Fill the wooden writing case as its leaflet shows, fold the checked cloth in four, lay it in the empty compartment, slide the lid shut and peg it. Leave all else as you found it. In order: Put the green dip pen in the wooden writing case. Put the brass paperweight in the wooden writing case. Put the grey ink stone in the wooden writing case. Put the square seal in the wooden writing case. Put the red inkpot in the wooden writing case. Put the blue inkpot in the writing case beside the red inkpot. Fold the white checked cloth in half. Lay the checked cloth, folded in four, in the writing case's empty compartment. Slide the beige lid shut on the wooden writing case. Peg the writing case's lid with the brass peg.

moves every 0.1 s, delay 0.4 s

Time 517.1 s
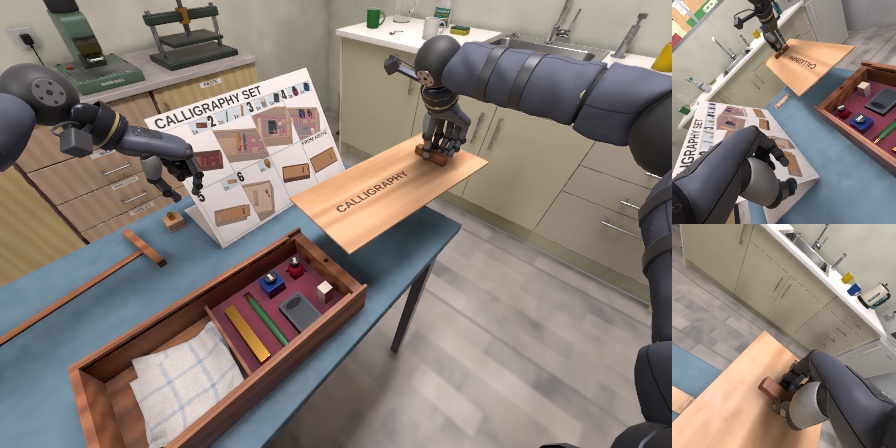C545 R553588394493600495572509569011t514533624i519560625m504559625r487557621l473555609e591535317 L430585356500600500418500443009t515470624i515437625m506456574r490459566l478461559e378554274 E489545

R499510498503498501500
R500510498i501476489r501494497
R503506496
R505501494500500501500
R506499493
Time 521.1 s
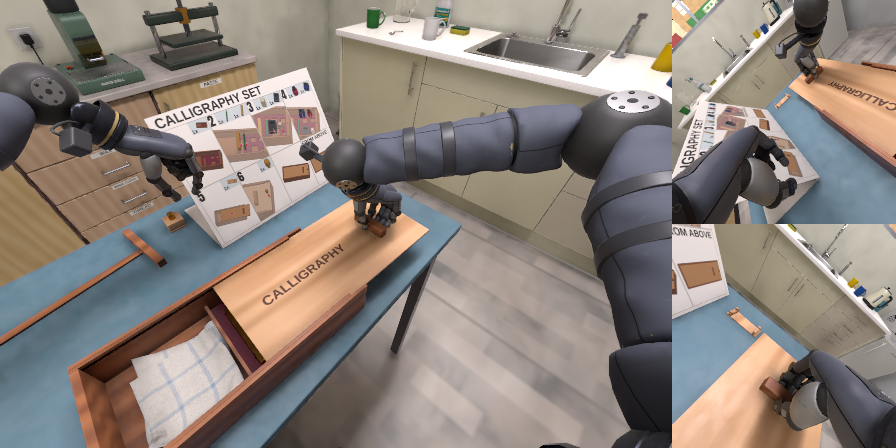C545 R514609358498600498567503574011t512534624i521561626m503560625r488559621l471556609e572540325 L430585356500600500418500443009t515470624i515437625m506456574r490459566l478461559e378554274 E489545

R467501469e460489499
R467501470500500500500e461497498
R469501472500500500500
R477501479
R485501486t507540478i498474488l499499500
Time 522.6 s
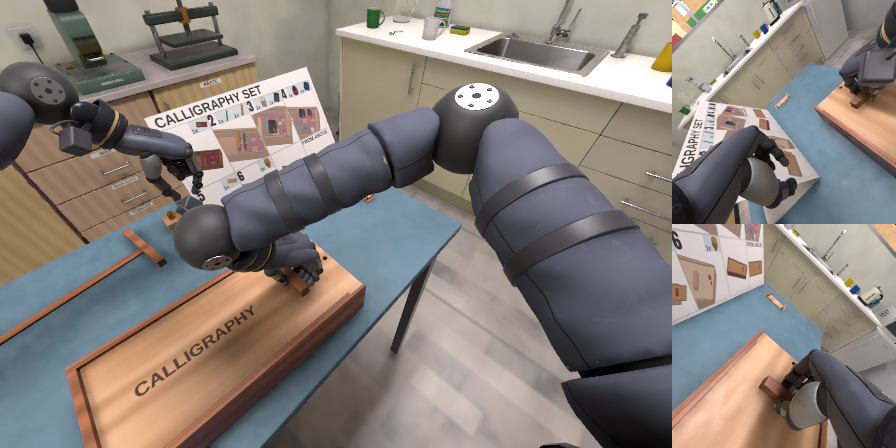C545 R479609326499600499567501574011t514535624i515561625m502560625r488559621l471556609e537538325 L430585356500600500418500443009t515470624i515437625m506456574r490459566l478461559e378554274 E489545

hold
Ri500474488r500495498l502499500
R500499500
hold
hold
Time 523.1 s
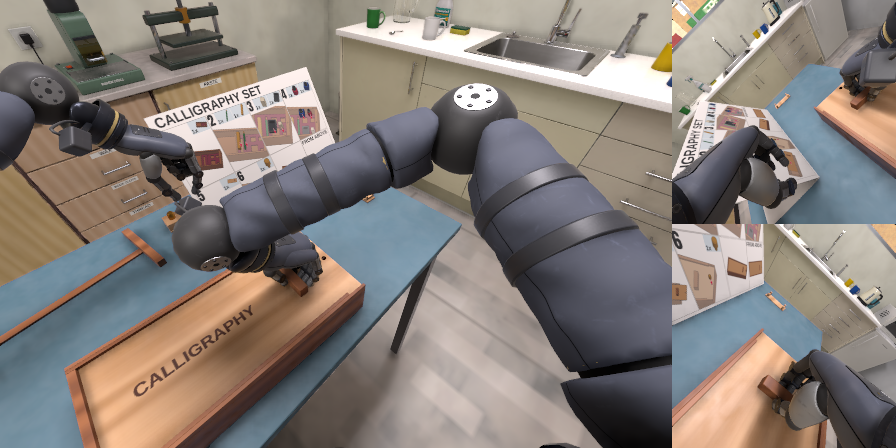C545 R479609326499600499567501574011t516534624i520561625m503560625r487559621l471556609e536538324 L430585356500600500418500443009t515470624i515437625m506456574r490459566l478461559e378554274 E489545

hold
Rt503539479l499500500
R500500500t500520493i501488496m501496499r500498499
Rt500499500i500501500m500501500r500501500l500501500
Rt500498500i500502500m500502500r500502500
Rt500498500i499503500m499503500r500503500l501503500
Rt500497500i499503500m500504500r500504500l500504500
Rt500491500i500508500m500508500r500508500l500512500
Ri501506500m501506500r501508500
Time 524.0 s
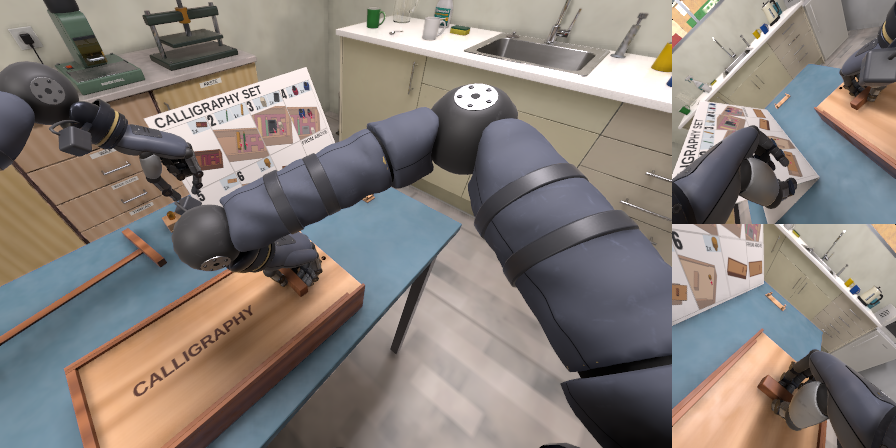C545 R479609326499600499567501574015t516532624i520563626m503562626r487560621l472556609e536538325 L430585356500600500418500443009t515470624i515437625m506456574r490459566l478461559e378554274 E489545

Rt499495500i502503500l500510500
Rm501501500
hold
hold
hold
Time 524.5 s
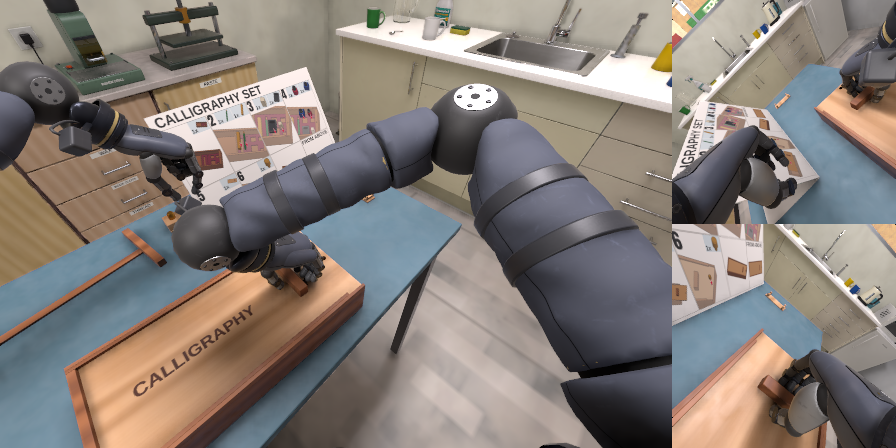C545 R479609326499600499567501574031t516524624i520570626m503569626r487569621l472568609e536538325 L430585356500600500418500443009t515470624i515437625m506456574r490459566l478461559e378554274 E489545

Lt500501501i500497501m500500502
Lt500511502i500486502m499499513
Lt500526502i503471502m498484537
Lt500536499i506468500m497461547
Lt500532497i505472497m499446535
Li506484497m502452515
Lm503472502
hold
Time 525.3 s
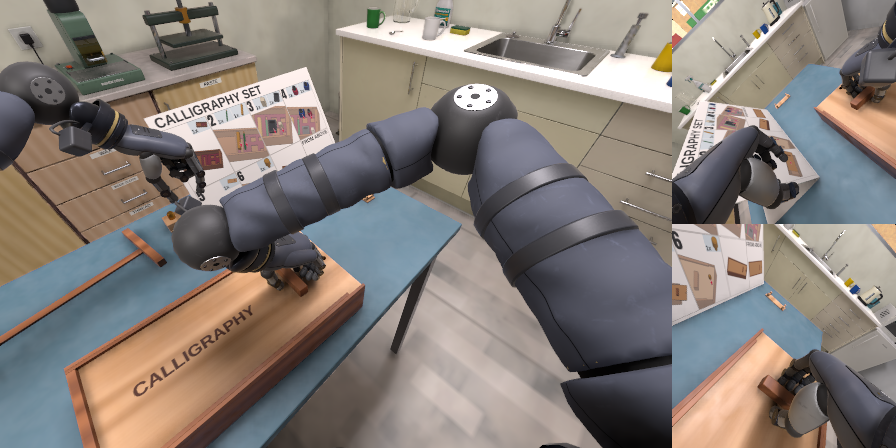C545 R479609326499600499567501574031t515524624i521569626m504570626r487570621l472571609e536538325 L430585356500600500418500443027t515481626i516422628m505455590r490459566l478461559e378554274 E489545

hold
hold
hold
hold
hold
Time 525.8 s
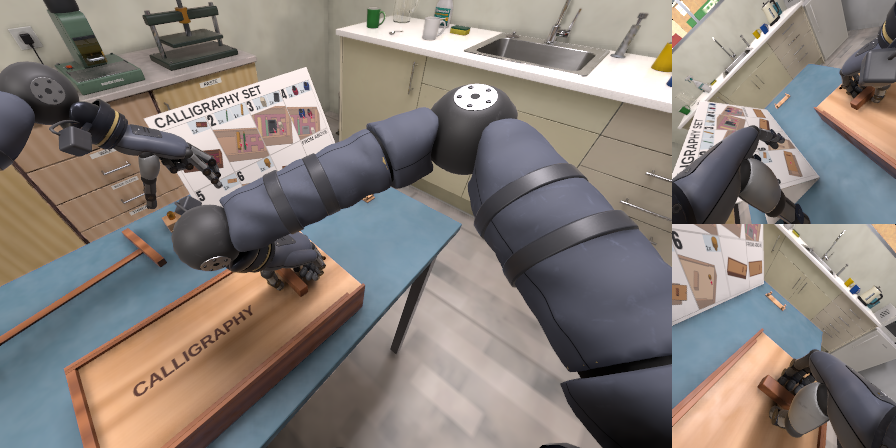C545 R479609326499600499567501574031t515524624i521569626m504570626r487570621l472571609e536538325 L430585356500600500418500443096t515512623i524394624m506395625r490459566l478461559e378554274 E489545

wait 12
R502487502e501481496 L488504495500495500500t500490501i500510501m500506500
R506476506e505471494 L474508490500489500500t500484501i500516501m500512500
R518477516 L461512484500483500500t500485501i500515501m500512500
R532485527 L454515483500479500500t500487500i500513500m500512500
R540492535 L452518489500476500500t500486500i500513500m500512500
R542497537 L455519498500473500500t500486500i500512500m500512500
R542499536501500499500e542497498 L464521515500471500500t500487500i500512500m500512500
R541498536e540497496 L475522532500471501500t500490500i500512500m500512500
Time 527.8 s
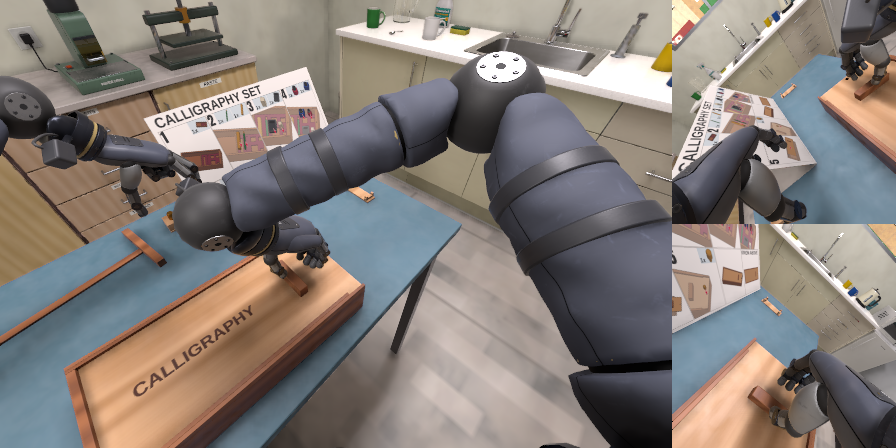C545 R485601331499600499567501574031t515524624i521569626m504570626r487570621l472571609e546530324 L417589351500600500430500428074t515497624i524410625m507406625r490459566l478461559e370556262 E489545

R541498536e540498494 L489520545500474501500t500492500i500505500m500512500
R542498537e537501493 L500517552500477501500t500498500i500505500m500505500
R542498536e534502492 L505515550500479501500t500498500i500502500m500505500e526501543
R542498536e532503492 L505515543501482501500t501498499m500502499e525501538
R540497535e530508492 L503517527501489501500t501487497i499507498m500507498r500500498l501499498
